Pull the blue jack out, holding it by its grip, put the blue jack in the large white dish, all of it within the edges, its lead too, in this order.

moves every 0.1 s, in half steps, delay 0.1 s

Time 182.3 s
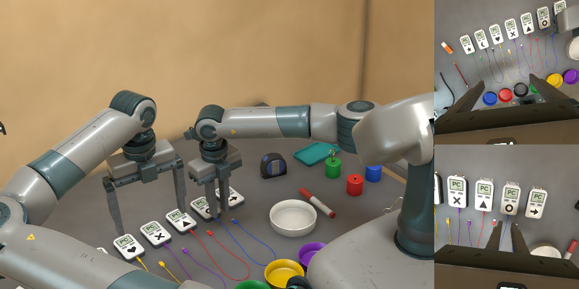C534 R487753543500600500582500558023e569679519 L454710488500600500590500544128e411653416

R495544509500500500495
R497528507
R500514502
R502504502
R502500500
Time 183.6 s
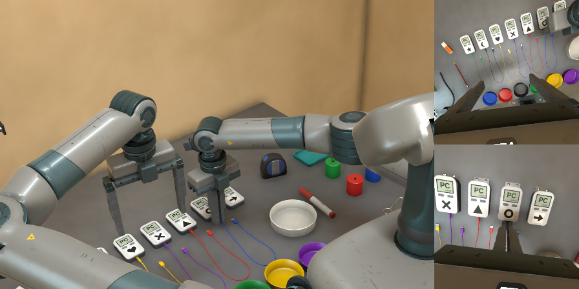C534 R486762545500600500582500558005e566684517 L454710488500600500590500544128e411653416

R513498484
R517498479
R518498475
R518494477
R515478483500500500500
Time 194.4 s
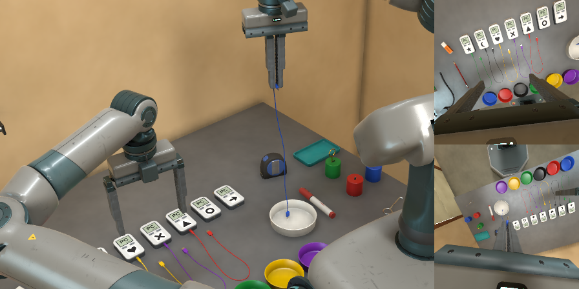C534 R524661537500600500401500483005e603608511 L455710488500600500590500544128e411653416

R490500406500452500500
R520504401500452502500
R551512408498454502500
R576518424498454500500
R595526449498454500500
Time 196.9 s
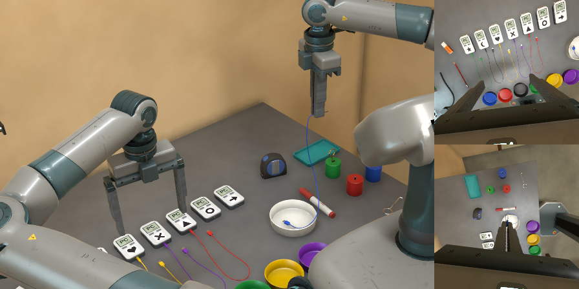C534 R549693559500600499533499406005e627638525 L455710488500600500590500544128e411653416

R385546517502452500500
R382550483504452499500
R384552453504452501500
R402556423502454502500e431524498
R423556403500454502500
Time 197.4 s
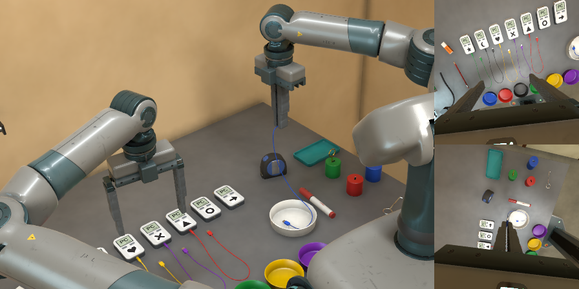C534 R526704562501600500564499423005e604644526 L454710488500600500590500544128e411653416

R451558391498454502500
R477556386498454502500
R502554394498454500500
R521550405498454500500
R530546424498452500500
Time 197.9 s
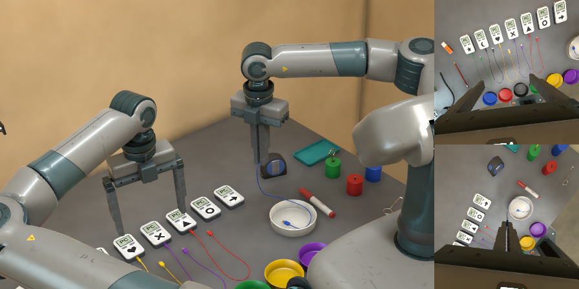C534 R515716541500600501586501449005e600649527 L454710488500600500590500544128e411653416

R532540440498452500500
R529534457498454500500
R525530465500454498500
R520526472500454500500
R516522477500452500500
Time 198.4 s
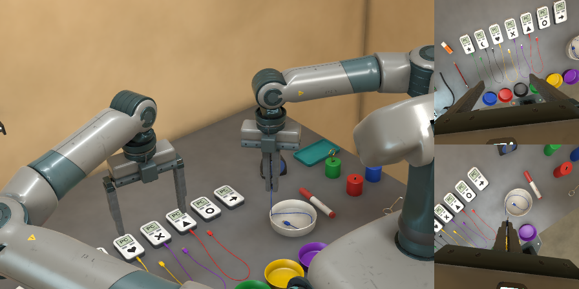C534 R521725528500600500598500482005e606654528 L454710488500600500590500544128e411653416

R519522481500454500500e512510502
R521520482500454500500e512512502
R530522485500454500500e523512502
R538522487498454498500
R550526494500454498500
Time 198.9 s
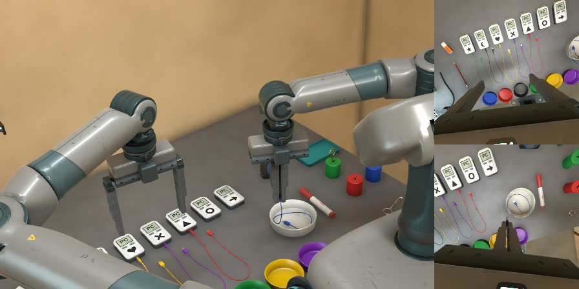C534 R525730524500600500599500517005e610656529 L454710488500600500590500544128e411653416

R561526502500454500500
R571532512500454500500
R576534528500454500500
R571540547500454500500
R561542561500452500500
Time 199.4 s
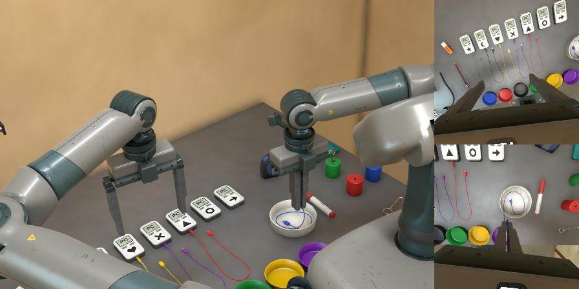C534 R537737525500600500587500549005e622661529 L455710488500600500590500544128e411653416

R541546574500452498500
R520548580500454498500
R490550573502454500500
R468552560502454500500
R451552537502452502500
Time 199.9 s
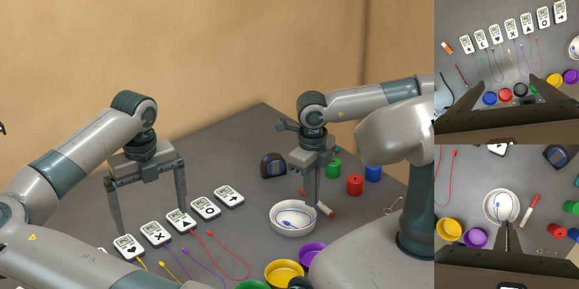C534 R545747540501600499565501576005e628667528 L455710488500600500590500544128e411653416

R446554517502456502500e440526504
R460554503502468502500 Le503496504
R479552497
R493536497
hold
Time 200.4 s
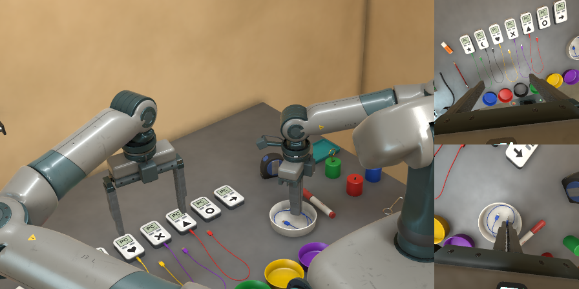C534 R536758545501600500542500591005e618672529 L454710488500600500590500544128e411652416

hold
hold
hold
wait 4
R500498498500500500510
hold
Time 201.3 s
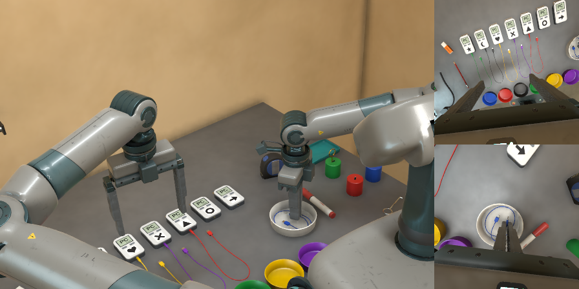C534 R536761545500600500542500591005e618674529 L455710488500600500590500544128e411652416

hold
hold
R502492498
R502480498
R502458500
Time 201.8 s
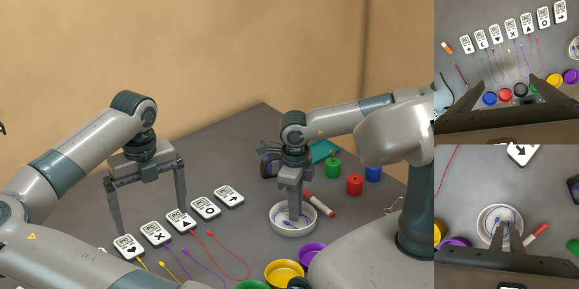C534 R536761545500600500542500591015e617674529 L455710488500600500590500544128e411652416

R502434500
R500406500500500500530
R502384498
R500370498500500500540
R502368498500500500535
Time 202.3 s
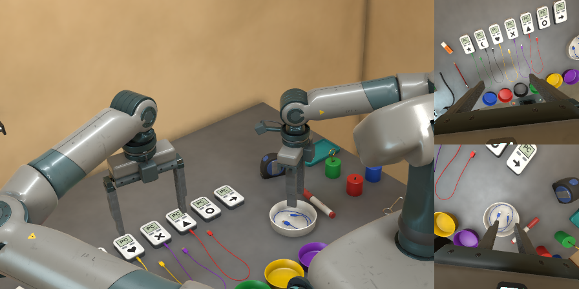C534 R536744545500600500542500591059e619666529 L455710488500600500590500544128e411652416

R499382496500500500530
R502406498
R502438498
R502468498
hold
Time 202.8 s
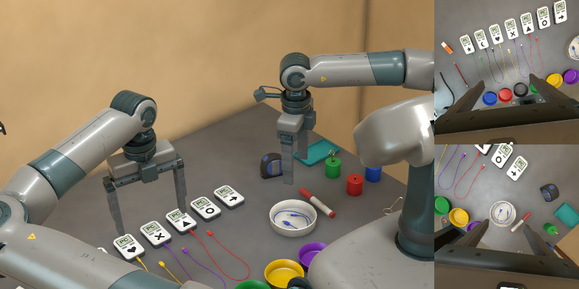C534 R536723545500600500542500591099e620655529 L454710488500600500590500544128e411652416

hold
hold
hold
hold
hold
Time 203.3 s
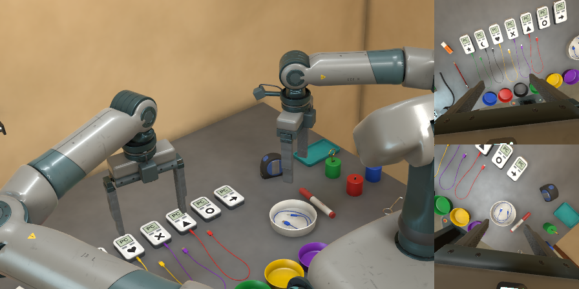C534 R536723545500600500542500591099e620654528 L455710488500600500590500544128e411652416

hold
hold
hold
hold
hold
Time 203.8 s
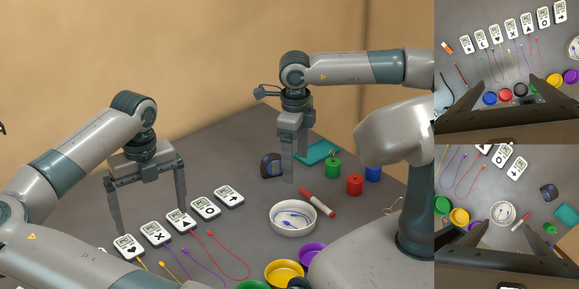C534 R536723545500600500542500591099e620654528 L455710488500600500590500544128e411652416

hold
hold
hold
hold
hold
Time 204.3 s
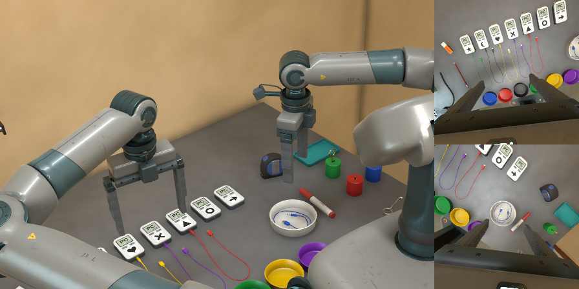C534 R536723545500600500542500591099e620654528 L455710488500600500590500544128e411652416

hold
hold
hold
hold
hold
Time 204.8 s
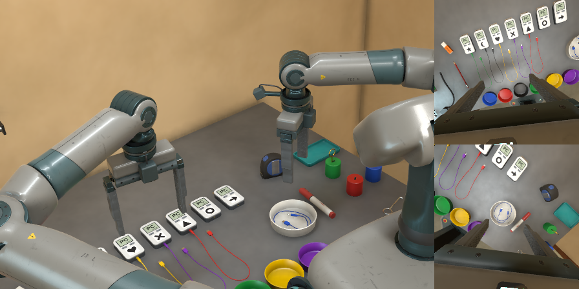C534 R536723545500600500542500591099e620654528 L455710488500600500590500544128e411652416

hold
hold
hold
hold
hold
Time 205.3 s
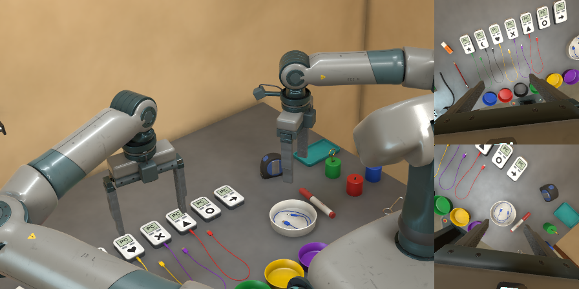C534 R536723545500600500542500591099e620654528 L455710488500600500590500544128e411652416

hold
hold
hold
hold
hold
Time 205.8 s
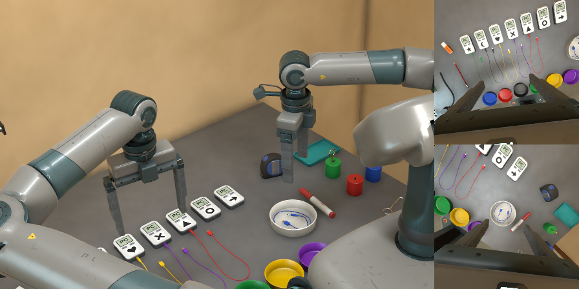C534 R536723545500600500542500591099e620654528 L455710488500600500590500544128e411652416

done
